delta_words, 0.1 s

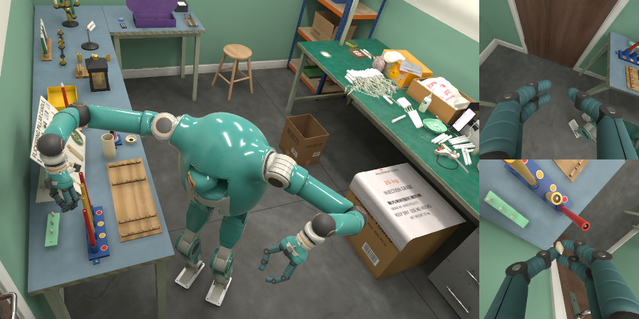R -446 979 742, 7 97 -21, 90 -16 -41, 0, tips 0 -9 145, 12 12 147, -12 2 144. L 228 983 558, -61 73 -31, -57 -14 81, 24, tips 0 21 145, 12 -20 146, -12 -20 146. Base. Camera 1260, 10 67 73, 99 -14 0

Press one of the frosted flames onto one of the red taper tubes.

R right 33 up 30 near 1 tipaway 3 cw 1 tipleft 2 open 1t500507497i500489496m500500500 L right 0 open 1t500500500i500500500m500500500 B500500500
